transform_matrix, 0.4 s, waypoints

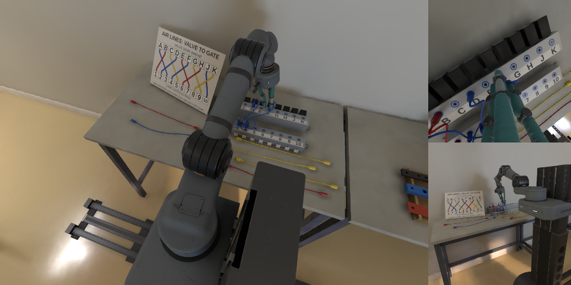R -50 -659 95, -25 -5 -97, -93 -25 25, 22. Base. Camera -36 101 800, 19 -54 -82, -95 -32 0
matrix: 0.256 -0.935 -0.247 -0.050 -0.967 -0.252 -0.046 -0.659 -0.019 0.251 -0.968 0.095; gripper: 0.022
base: 0.000 0.000 0.000

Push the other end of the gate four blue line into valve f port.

matrix: 0.266 -0.964 -0.007 -0.058 -0.964 -0.266 0.003 -0.662 -0.005 0.006 -1.000 0.091
